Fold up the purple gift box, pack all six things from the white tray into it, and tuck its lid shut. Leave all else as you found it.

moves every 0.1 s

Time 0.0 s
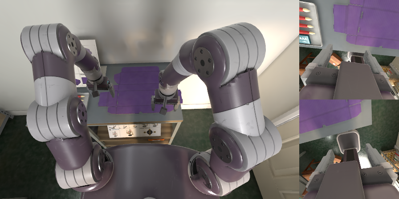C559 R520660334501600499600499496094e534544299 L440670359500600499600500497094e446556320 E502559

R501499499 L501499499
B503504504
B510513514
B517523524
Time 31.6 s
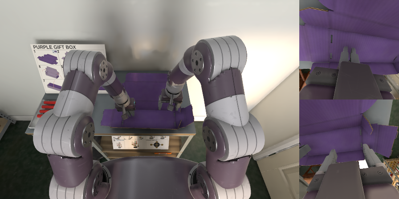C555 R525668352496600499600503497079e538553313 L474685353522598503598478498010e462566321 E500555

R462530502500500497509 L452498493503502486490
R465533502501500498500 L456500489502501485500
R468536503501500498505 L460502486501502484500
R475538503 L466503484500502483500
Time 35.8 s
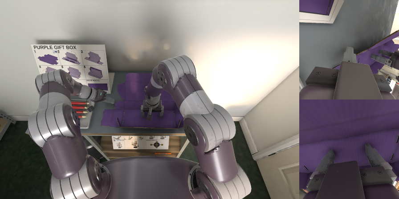C555 R506692355501600500600499498092e520574324 L449687379566574517575438479000e426591329 E500555

L532499497505499500500
L522498477504499500500
L512499462
L508498457
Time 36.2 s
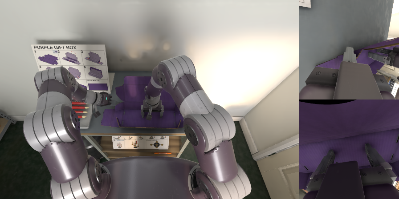C555 R506692356501600500600499498092e520574325 L456686369565573522576439477000e430585326 E500555

L514499462
L522497471499501500500
L529496486
L527498498
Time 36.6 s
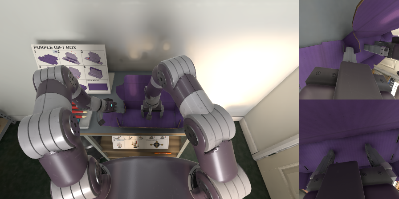C555 R506692356501600500600499498092e520574325 L466685360565573521576439477000e435580322 E500555

L499499497
L467499490499500500510
L456499488497499505500
L461500490495498512511
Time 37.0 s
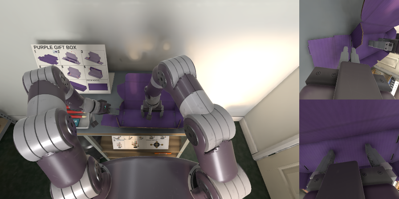C555 R507692355501600500600499498092e520574325 L454685356561577520579442479019e430579320 E500555

L471500494493498516500
L479500496492498517510
L484500498492497518500
L486500499492497518511
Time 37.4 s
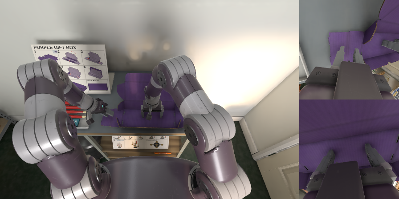C555 R506692355501600500600499498092e520574325 L445685354540591512592462488040e432572319 E500555

L487500499492497518500
L487501499492497518510
L487501499492497518500
L488500499492498516500
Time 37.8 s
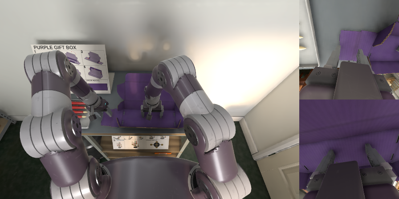C555 R506692355501600500600499498092e520574325 L439685353515599502599485495050e438567322 E500555

L492500500495499510500
hold
hold
hold
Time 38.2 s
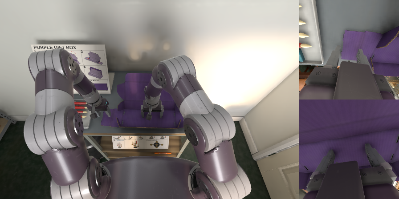C555 R506692355501600500600499498092e520574325 L438686353509600499599491496050e440567323 E500555

L499508500
L499516499
L499517499
L501512500
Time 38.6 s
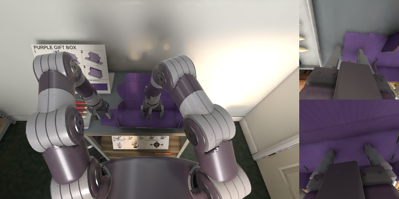C555 R506692355501600500600499498092e520574325 L437691353509600499599491496050e439571326 E500555

L508506500
L514502500
L513499500
L507495501
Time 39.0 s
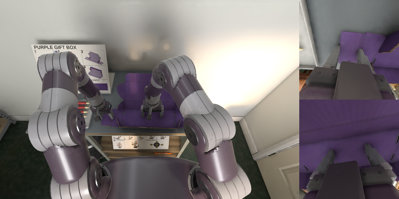C555 R507692355501600500600499498092e520574325 L440691353508600499600492496053e442571326 E500555

L508488501500500499500
L510482501
L514480500
L517482500
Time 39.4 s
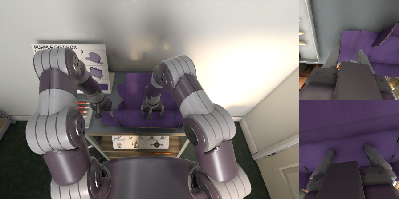C555 R507692356501600500600499498092e521574325 L443684353507600499600493497053e444566324 E500555

L519485500
L517489500
L495498501
L473509502
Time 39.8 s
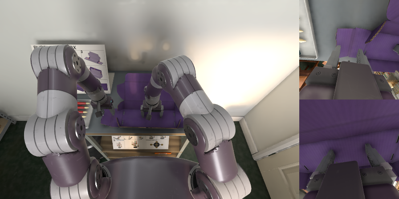C555 R506692356501600500600499498092e519574325 L442681353508600499600492496050e445562321 E500555

L473523502
L488532500
L504523500
L515506499
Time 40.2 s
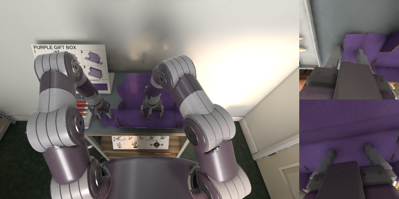C555 R506692355501600500600499498092e520574324 L439691353509600499600491496050e440571325 E500555

L520486499
L521472499
L526468499
L528469499
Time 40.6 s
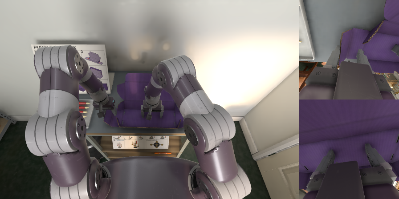C555 R506692355501600500600499498092e520574325 L448680353508600500600492496050e446563322 E500555

L530472499
L533476499
L536482499500500499500
L539489499
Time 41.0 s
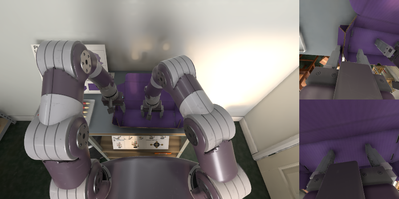C555 R506692355501600500600499498092e520574325 L462671352508600500600492496050e455556316 E500555

L541496499
L535500499
L505496500
L472489502500500498490
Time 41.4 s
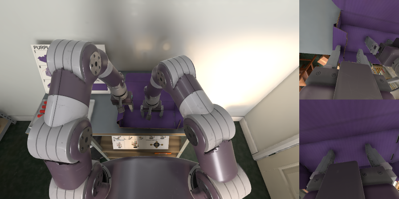C555 R506692355501600500600499498092e519574325 L469669352508600500600492496050e461555315 E500555

L454489502501500495500
R502505499 L451494502502500493475
R502490499 L451499501502501490500
R502473499500499499500 L451502501502501488485
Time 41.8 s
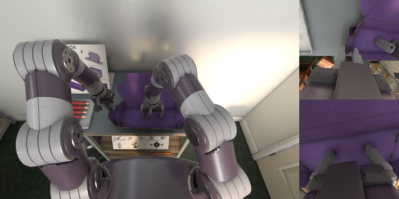C555 R507689354501600500600499498093e520573323 L449667352521598502598479495011e447553312 E500555

R505461499500495499500 L452506500503501486500
R510462497500489499494 L456513498504501485492
R520473495500478500500 L470528499504501483500
R529486494500467500494 L485538500504501483500
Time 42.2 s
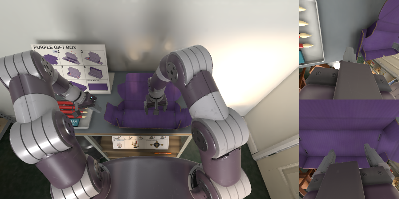C555 R512676354501600500598499522083e525562318 L434675353545589505589456492000e428564316 E500555

R534493495500461500500 L496527500503500489500
R535493494500460500495 L500510499
R535494493500461500500
R535496493500460499496
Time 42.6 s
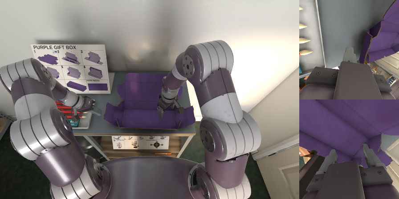C555 R526674351500600500569500572074e534557316 L433680353550586507586450491000e422571318 E500555

R534499495500461499500 L500500499500500500500
R534501497500461499495
R534503497500461499500
R533503497500463499500
